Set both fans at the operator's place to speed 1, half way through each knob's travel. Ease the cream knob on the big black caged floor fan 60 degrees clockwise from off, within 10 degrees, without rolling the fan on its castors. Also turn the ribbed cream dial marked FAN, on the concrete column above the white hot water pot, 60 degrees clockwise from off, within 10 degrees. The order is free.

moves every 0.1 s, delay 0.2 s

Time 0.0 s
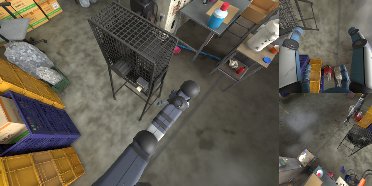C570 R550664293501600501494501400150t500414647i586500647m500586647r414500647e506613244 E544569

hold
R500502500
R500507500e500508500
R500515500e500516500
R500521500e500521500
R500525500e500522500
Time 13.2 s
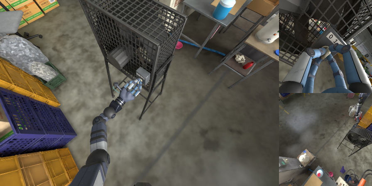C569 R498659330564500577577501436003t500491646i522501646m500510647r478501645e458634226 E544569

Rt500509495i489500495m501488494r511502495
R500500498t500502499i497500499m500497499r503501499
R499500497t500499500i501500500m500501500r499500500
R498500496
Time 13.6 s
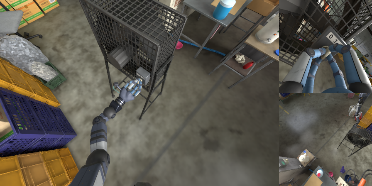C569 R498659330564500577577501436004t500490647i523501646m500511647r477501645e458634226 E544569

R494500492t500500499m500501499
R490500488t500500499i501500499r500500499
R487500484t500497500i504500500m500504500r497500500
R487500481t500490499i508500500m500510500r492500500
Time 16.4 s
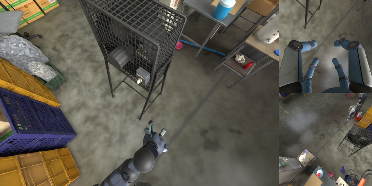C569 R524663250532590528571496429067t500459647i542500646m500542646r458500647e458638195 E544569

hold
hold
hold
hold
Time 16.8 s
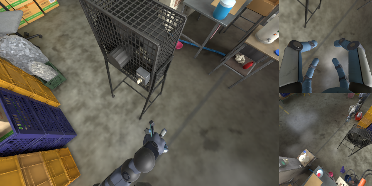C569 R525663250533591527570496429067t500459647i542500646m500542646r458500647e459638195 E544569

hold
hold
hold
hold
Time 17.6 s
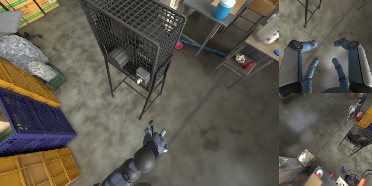C569 R525663250533591527570496429067t500459647i542500646m500542646r458500647e459638195 E544569

hold
hold
hold
hold
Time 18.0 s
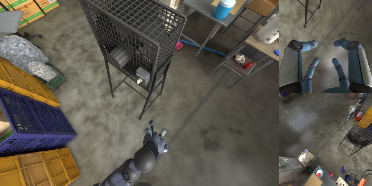C569 R525663250533591527570496429067t500459647i542500646m500542646r458500647e459638195 E544569

hold
hold
hold
hold
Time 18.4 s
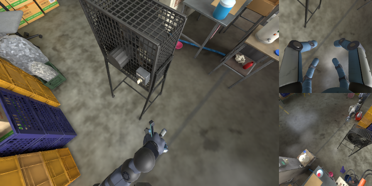C569 R525663250533591527570496429067t500459647i542500646m500542646r458500647e459638195 E544569

hold
hold
hold
hold
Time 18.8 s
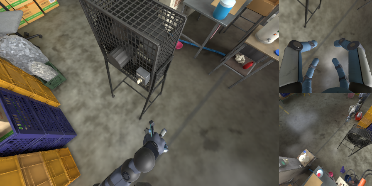C569 R525663250533591527570496429067t500459647i542500646m500542646r458500647e459638195 E544569

hold
hold
hold
hold
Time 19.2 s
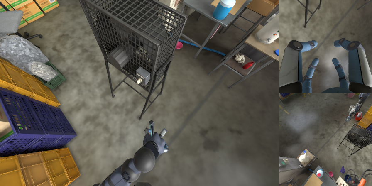C569 R525663250533591527570496429067t500459647i542500646m500542646r458500647e459638195 E544569

E499499
E485491
E457474
E423453
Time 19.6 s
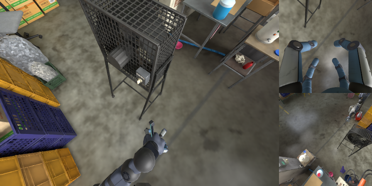C569 R524663250533591527570496429067t500459647i542500646m500542646r458500647e459638195 E544568

E393434
E375422
E372421
E385429
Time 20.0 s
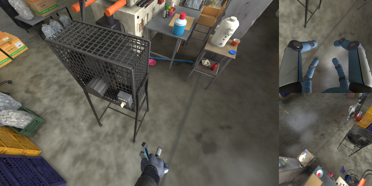C559 R522667254524591535587496451067t500459647i542500646m500542646r458500647e474642183 E517552

E412446
E448468
hold
hold
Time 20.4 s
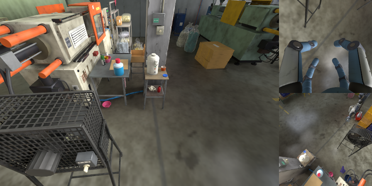C541 R510672257504591542600496500067t500459647i542500646m500542646r458500647e503646171 E496539

hold
hold
hold
hold
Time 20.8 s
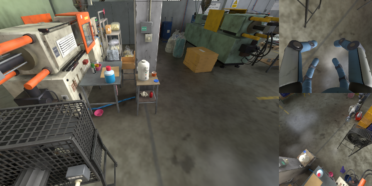C538 R503672256501591542600496507067t500459647i542500646m500542646r458500647e501647171 E495538

hold
hold
hold
hold
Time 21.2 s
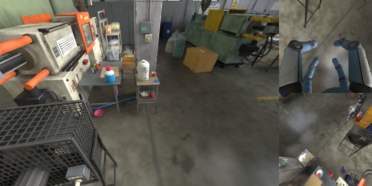C538 R503672256501591542600496507067t500459647i542500646m500542646r458500647e501647171 E495538

hold
hold
hold
hold
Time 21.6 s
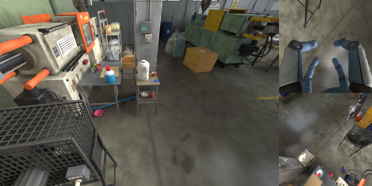C538 R503672256501591542600496507067t500459647i542500646m500542646r458500647e501647171 E495538

hold
hold
hold
hold
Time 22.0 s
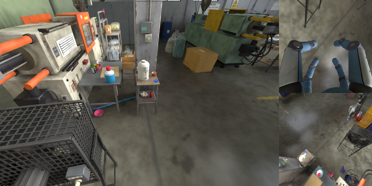C538 R503672256501591542600496507067t500459647i542500646m500542646r458500647e501647171 E495538

hold
B502500500
B505499500
B509498500
